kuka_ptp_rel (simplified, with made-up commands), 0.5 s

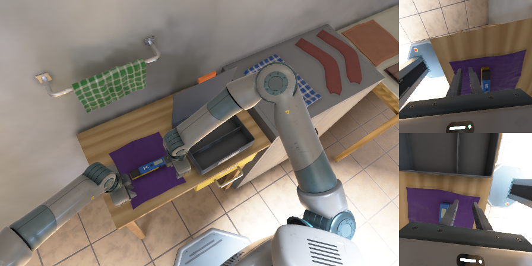R joints 123 4 -129 110 -63 49 -3, 500 19 54, 0 0 -100, -100 4 0, 44. L joints 116 49 -124 122 -76 58 -29, 507 208 53, -1 -23 -97, 100 -5 0, 20. Torso joints 649. Base. Camera 200 199 1054, 35 -31 -89, -51 -85 9

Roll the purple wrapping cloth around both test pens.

R: PTP_REL {A1 -0.31, A2 -1.34, A3 -1.08, A4 2.04, A5 -1.95, A6 -2.46, A7 3.21}
R: GRIP(23.3)
L: PTP_REL {A1 -1.18, A2 1.07, A3 -0.11, A4 2.64, A5 -3.35, A6 -0.47, A7 2.67}
L: GRIP(23.2)
